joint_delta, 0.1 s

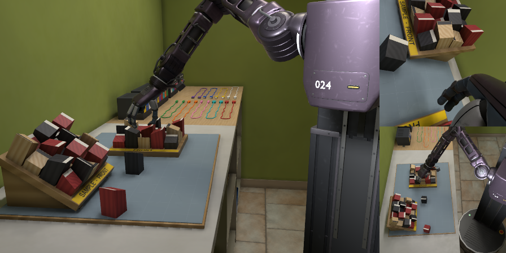R joints 44 128 -99 110 16 -1 77, 168 -576 121, -5 -16 -99, 95 -31 0, 51, tips 12 7 104, 20 71 105, 6 71 105, -9 34 55, -18 33 50. Torso joints 669. Base. Camera 877 276 393, -71 -66 -25, -67 74 -2

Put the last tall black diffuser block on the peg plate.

R477454606617628234619501t500499500i500500500r500500500l500499499 B500500500
